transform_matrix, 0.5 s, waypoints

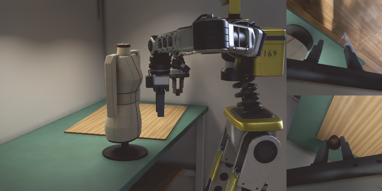R 155 -653 101, 0 0 -100, 91 40 0, 28. L 320 200 206, 0 0 -100, 0 100 0, 52. Base. Camera 428 1486 524, -4 -98 -20, -100 4 0
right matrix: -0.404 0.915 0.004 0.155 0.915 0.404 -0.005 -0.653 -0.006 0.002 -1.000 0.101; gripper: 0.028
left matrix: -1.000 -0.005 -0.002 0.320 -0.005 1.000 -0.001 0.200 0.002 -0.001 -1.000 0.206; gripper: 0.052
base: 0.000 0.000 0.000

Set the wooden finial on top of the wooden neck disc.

right matrix: -0.737 0.676 0.000 0.217 0.676 0.737 -0.002 -0.505 -0.001 -0.001 -1.000 0.206; gripper: 0.019
left matrix: -1.000 -0.005 -0.002 0.320 -0.005 1.000 -0.002 0.200 0.002 -0.002 -1.000 0.206
